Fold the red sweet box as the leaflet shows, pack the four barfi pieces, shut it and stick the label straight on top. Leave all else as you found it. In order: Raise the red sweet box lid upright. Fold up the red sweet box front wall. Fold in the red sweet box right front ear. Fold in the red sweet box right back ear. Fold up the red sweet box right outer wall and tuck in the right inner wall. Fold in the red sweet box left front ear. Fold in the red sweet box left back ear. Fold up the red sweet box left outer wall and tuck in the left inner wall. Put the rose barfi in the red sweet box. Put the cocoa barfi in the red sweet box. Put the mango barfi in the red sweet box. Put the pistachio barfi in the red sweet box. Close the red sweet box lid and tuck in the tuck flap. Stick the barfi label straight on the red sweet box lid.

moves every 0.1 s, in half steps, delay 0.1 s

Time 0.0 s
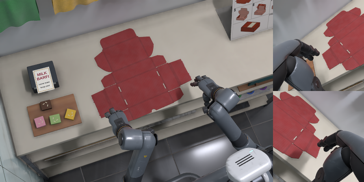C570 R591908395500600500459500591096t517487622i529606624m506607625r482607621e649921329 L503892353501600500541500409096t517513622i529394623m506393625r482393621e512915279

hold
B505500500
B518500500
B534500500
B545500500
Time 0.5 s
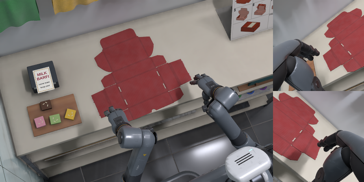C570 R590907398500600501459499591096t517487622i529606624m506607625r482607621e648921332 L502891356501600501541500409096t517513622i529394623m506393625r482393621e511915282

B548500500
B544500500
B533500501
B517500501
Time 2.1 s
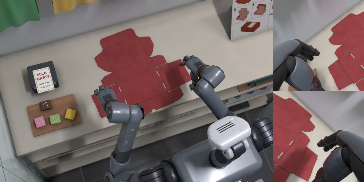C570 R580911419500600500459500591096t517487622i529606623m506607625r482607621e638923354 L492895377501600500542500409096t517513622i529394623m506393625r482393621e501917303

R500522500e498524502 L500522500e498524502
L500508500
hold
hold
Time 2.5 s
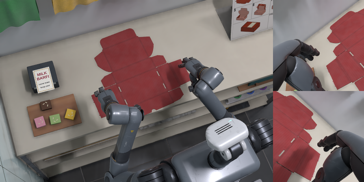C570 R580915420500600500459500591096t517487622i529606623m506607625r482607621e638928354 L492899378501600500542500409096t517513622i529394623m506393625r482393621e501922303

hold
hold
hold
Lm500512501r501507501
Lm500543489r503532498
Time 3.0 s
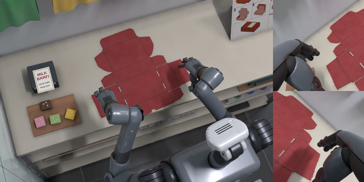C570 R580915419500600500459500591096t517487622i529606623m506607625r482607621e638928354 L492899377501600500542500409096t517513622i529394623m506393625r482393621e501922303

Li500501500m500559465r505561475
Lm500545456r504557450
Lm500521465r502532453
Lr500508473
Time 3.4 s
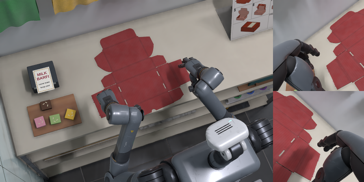C570 R580915419500600500459500591096t517487622i529606623m506607625r482607621e638928354 L492899377501600500542500409073t517513622i529395624m506451594r487453598e501922303

Lm500502493r500501492
Lm500500496r500500495
Rm500499500 Lm500500497r500499496
Rm500488501r501494501
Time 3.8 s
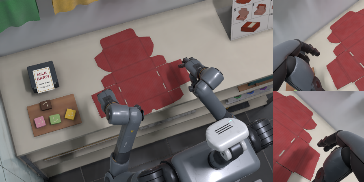C570 R580915419500600500459500591096t517487622i529606623m506607625r482607621e638928354 L492899377501600500542500409071t517513622i529395624m506456576r487461569e501922303

Rm500457489r503467498
Ri500499500m500442465r505439475
Rm500455456r504445454
Rm500479465r502469451
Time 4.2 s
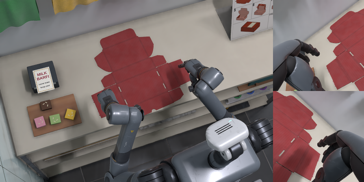C570 R580915419500600500459500591076t517487622i529605624m506555603r486557609e638928354 L492899377501600500542500409070t517513622i529395624m506456575r487460567e501922303

Rr500492472
Rm500498493r500498491
Rm500500496r500500495
R498500500m500500497
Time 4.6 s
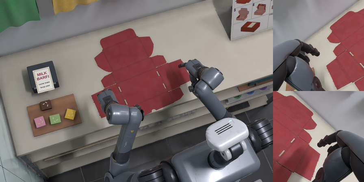C570 R580915419500600500459500591071t517487622i529605624m506544577r487540571e638928354 L492899377501600500542500409070t517513622i529395624m506456575r487460567e501922303

R491504505502492500500
R475510513504480500500e510496515
R460516521504468500500e517492528
R447522528506456501500e523486538
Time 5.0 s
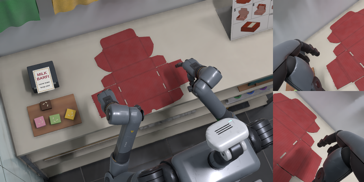C570 R577916421501600502452499588071t517487622i529605624m506544575r487540567e638928356 L492899377501600500542500409070t517513622i529395624m506456575r487460567e501922303

R438528536509448505500e527482545
R434530540509444509500e532478551
R439528543508444513500e535472556
R445522547508448519500e537466556
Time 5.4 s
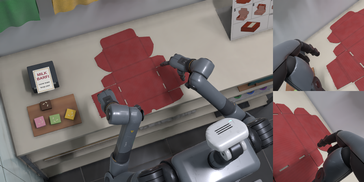C570 R562923430496600507421492560071t517487622i529605624m506544575r487540567e644924366 L492899377501600500542500409070t517513622i529395624m506456575r487460567e501922303

R456512554507456525500e537460554
R469500560507464529500e536458552
R479488565510474531500e534458548
R490478566509484529500e529460541
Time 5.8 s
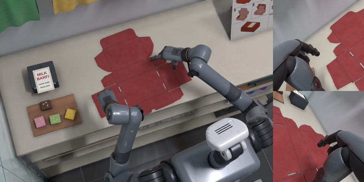C570 R553924442476597508409475532071t517487622i529605624m506544575r487540567e651915378 L492899377501600500542500409070t517513622i529395624m506456575r487460567e501922303

R499472563507492527500e524462533
R504472554507496523500e521470524
R505478540506500517500e514478516
R503488522503502510500e507488509
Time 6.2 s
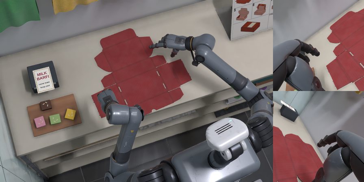C570 R552919454458590512413457525071t517487622i529605624m506544575r487540567e657907386 L492899377501600500542500409070t517513622i529395624m506456575r487460567e501922303

R501494508
hold
R500500500502500500500
hold
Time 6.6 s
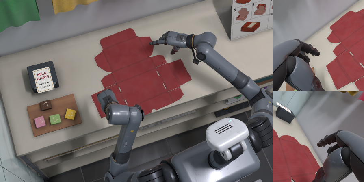C570 R552917456456589513415454525071t517487622i529605624m506544575r487540567e658906387 L492899377501600500542500409070t517513622i529395624m506456575r487460567e501922303

hold
L503502510500504500500
L512506531498514500500
L525512557496526502500e479484525
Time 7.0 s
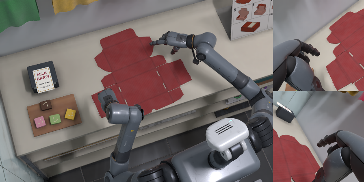C570 R552917456456589513415454525071t517487622i529605624m506544575r487540567e658906387 L492899378501600500541500409070t517513622i529395624m506456575r487460567e501922303

L538518582494536503500e468476532
L546528599494544503500e463468543
L553536609492550501500e458460551
L553544609490552499500e456450556
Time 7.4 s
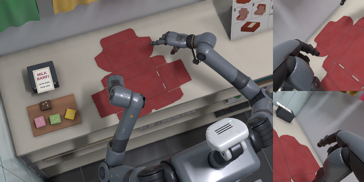C570 R552918456456589513415454525071t517487622i529605624m506544575r487540567e658906387 L501905398498600495511495401070t517513622i529395623m506456575r487460567e495917311

L547550605490548497500e456442556
L533552595489540495500e458436551
L514550583491532493500e459430547
L491544574493522491500e463430541
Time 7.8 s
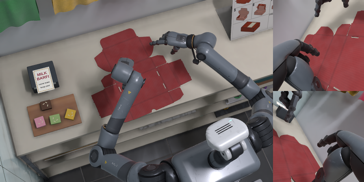C570 R552917456456589513415454525071t517487622i529605624m506544575r487540567e658906387 L510914417497599487480487403070t517513622i529395623m506456575r487460567e486905324

L471534564495512491500e468434536
L460522553499506492500e473438529
L457510543501500494500e480446520
L460502533e486458514
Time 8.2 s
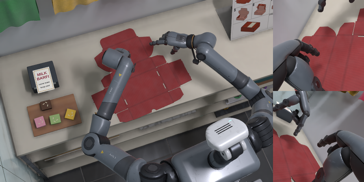C570 R552918456456589513415454525071t517487622i529605624m506544575r487540567e658906387 L506922431500598482468483407070t517513622i529395623m506456575r487460567e479890333

L470500522504498498500e491474509
L483500510502498498500e494486501
R500498500
hold
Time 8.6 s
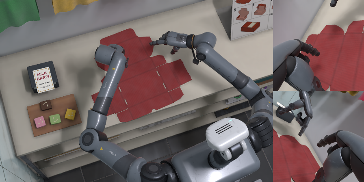C570 R552917456456589513415454525071t517487622i529605624m506544575r487540567e658906387 L500922436503598482469484406070t517513622i529395623m506456575r487460567e477883335

hold
R501502508500496502500t500505501i499490501 L503504506
R500504516500494504500t500510502i499485502 L504510514
R499506522500494504500t500510501i499485501 L504514518
